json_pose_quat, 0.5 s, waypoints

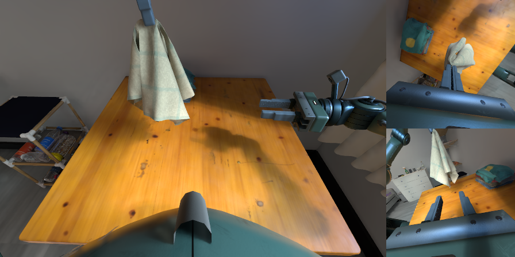R 442 -191 941, 22 97 -10, 97 -22 -5, 40. L 479 86 1137, 22 -7 -97, -97 -15 -21, 2. Base. Head 0 46. Camera 110 0 1209, 70 0 -72, 0 -100 0
{"right": {"position": [0.442, -0.191, 0.941], "rotation": [0.432, -0.590, -0.449, -0.512], "gripper": 0.040}, "left": {"position": [0.479, 0.086, 1.137], "rotation": [0.046, -0.750, 0.652, -0.107], "gripper": 0.002}, "base": [0.000, 0.000, 0.000], "head": [-0.002, 0.802]}

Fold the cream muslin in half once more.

{"right": {"position": [0.445, -0.191, 0.944], "rotation": [0.446, -0.547, -0.445, -0.551]}, "left": {"position": [0.477, 0.091, 1.142], "rotation": [0.050, -0.687, 0.715, -0.115], "gripper": 0.004}}
